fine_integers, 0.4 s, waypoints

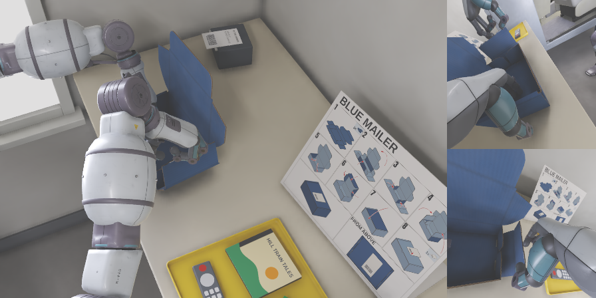R 680 -21 140, -11 8 -99, 82 -56 -13, 28, tips 24 24 133, 25 89 134, 9 54 93. L 731 234 26, 2 7 -100, 0 100 7, 85, tips 21 -6 153, 30 -110 154, 5 -112 154. Base. Camera 300 -715 1141, 38 50 -77, 80 -61 0
67970,-2093,14002,-26734,-14081,944,2791,2368,2353,13326,2498,8948,13419,872,5419,9302,73082,23421,2626,-3,31237,1084,8463,2093,-609,15289,2970,-11034,15429,530,-11191,15422,0,0,0

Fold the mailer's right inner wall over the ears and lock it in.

68336,84,14516,-26180,-14932,1056,2798,2373,2345,13322,2493,9091,13528,874,5421,9313,73021,23890,1195,4,31339,1811,8467,2104,-703,15290,2915,-11124,15472,518,-11081,15607,3,-2,-1
